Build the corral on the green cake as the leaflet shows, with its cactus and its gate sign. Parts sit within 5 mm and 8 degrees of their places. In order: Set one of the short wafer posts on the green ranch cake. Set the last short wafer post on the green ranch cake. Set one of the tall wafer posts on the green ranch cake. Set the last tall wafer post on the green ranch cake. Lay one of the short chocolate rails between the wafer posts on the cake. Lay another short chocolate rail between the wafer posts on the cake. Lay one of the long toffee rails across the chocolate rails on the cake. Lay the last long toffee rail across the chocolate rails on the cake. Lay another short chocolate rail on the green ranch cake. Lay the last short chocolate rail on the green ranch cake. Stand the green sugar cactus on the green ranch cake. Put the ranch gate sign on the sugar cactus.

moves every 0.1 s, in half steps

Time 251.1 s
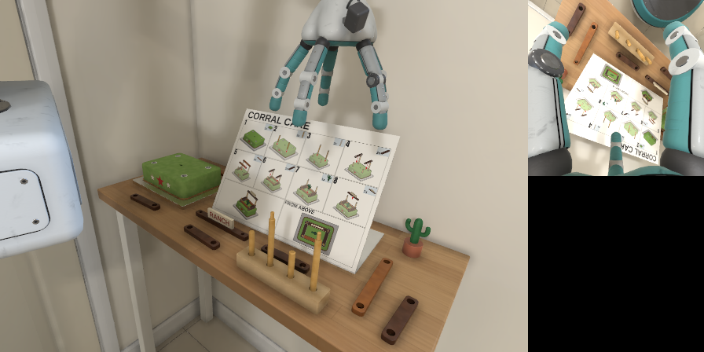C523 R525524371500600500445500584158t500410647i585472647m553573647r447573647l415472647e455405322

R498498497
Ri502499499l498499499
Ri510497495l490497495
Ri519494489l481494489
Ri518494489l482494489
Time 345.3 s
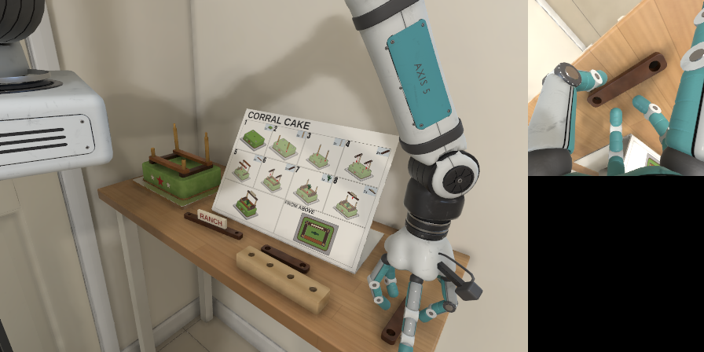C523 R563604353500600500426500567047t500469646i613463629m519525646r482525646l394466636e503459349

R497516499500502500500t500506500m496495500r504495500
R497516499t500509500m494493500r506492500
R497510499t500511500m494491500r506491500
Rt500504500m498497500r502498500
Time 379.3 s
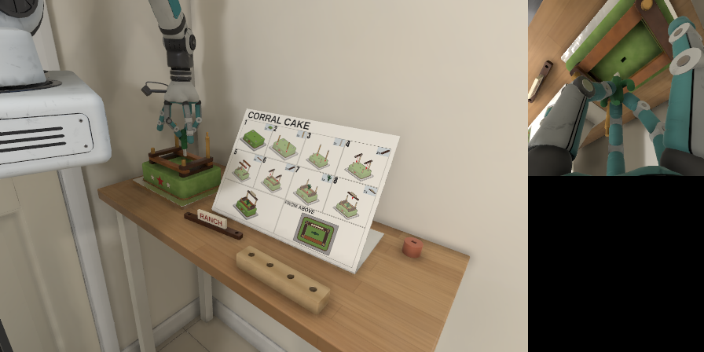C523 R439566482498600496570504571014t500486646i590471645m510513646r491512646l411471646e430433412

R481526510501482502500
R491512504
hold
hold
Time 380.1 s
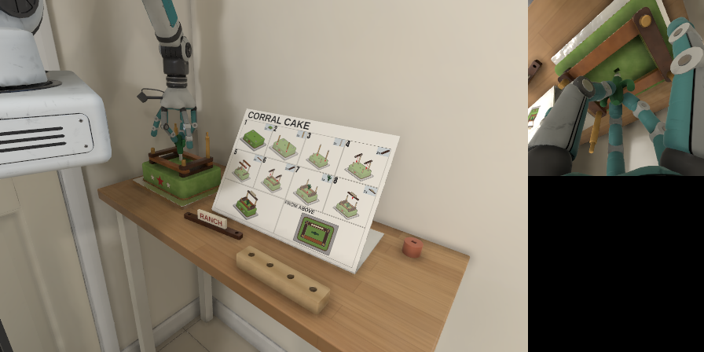C523 R436570484497600496564505576014t500486646i589471645m509513646r491512646l411471646e429436414

hold
hold
R501508494501500502500
R500518493
R500520493
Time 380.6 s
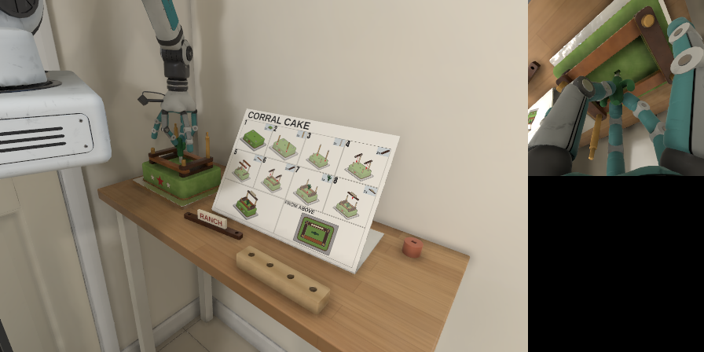C523 R436573484496600496564505576014t500486646i589471645m509513646r491512646l411471646e429437415

R499516496
R498512497
R499510498
hold
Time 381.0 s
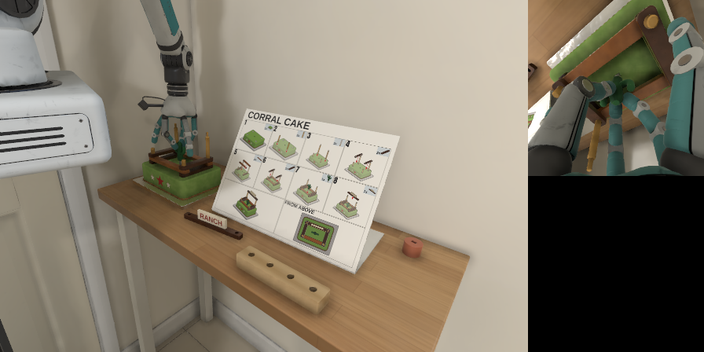C523 R436576484496600496564505576014t500486646i589471645m509513646r491512646l411471646e429439416

R501500497
hold
hold
R499508496t500504498m498497498r502498498
R498518497t500501500m500499500r500499500
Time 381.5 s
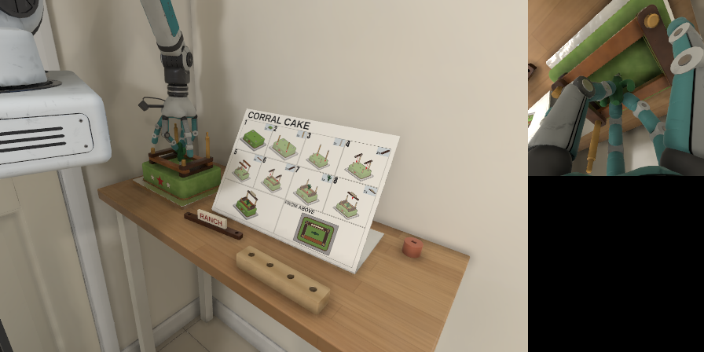C523 R436577484496600496564505576014t500486646i589471645m510513646r491512646l411471646e429439416

R499518498t500499500m500501500r500501500
R499510498m500501500r500501500
Rt500499499m501501499r499501499
R499498496t500499500r499501500
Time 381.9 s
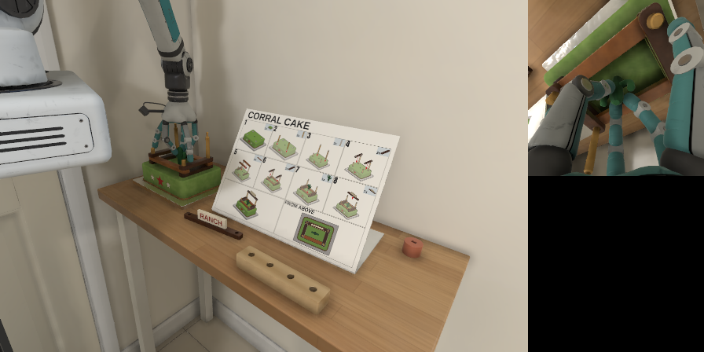C523 R436580484496600496564505576017t500484647i589471645m510514646r490513647l411471646e429441418

R501490497t500495500i502500499m503504500r497504500l498499499
R501480497t500493500i512496493m504505500r497505500l488496493
R499470496i516495491m503504501l487496492
R502464489i515495490m501502501l487496492
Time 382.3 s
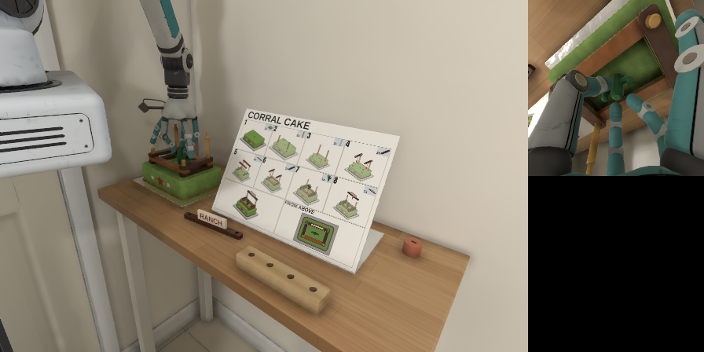C523 R436576484496600497564505576029t500478646i599468640m514518646r487518646l403469641e429439416

R509470470i512496491l488496491
R519480449502498499500i504498496l490497492
R533494423i504499497l492497493
R547506404502498499500i504499496
